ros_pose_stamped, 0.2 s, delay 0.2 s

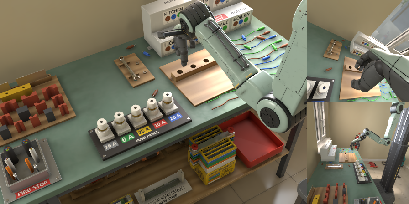R 551 29 202, -1 0 -100, 92 -40 -1, 41, tips 19 26 149, 31 86 150, 8 86 150, -13 48 79. Base. Camera -283 536 975, 64 -29 -71, -47 -88 -6
pose: {position: {x: 0.5506, y: 0.0293, z: 0.2023}, orientation: {x: -0.836, y: -0.548, z: 0.005, w: 0.004}}
gripper: {position: 0.0410}
thumb: {thumb_x: 0.0192, thumb_y: 0.0261, thumb_z: 0.1485}
index: {index_x: 0.0310, index_y: 0.0860, index_z: 0.1496}
middle: {middle_x: 0.0082, middle_y: 0.0864, middle_z: 0.1497}
ring: {ring_x: -0.0134, ring_y: 0.0482, ring_z: 0.0792}
base: {forward: 0.0000, left: 0.0000, turn_left: 0.000}

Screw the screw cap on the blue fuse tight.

pose: {position: {x: 0.5547, y: 0.0194, z: 0.2022}, orientation: {x: -0.803, y: -0.597, z: 0.001, w: -0.001}}
gripper: {position: 0.0409}
thumb: {thumb_x: 0.0194, thumb_y: 0.0260, thumb_z: 0.1485}
index: {index_x: 0.0315, index_y: 0.0866, index_z: 0.1494}
middle: {middle_x: 0.0082, middle_y: 0.0866, middle_z: 0.1497}
ring: {ring_x: -0.0134, ring_y: 0.0481, ring_z: 0.0789}
base: {forward: -0.0001, left: 0.0000, turn_left: 0.000}
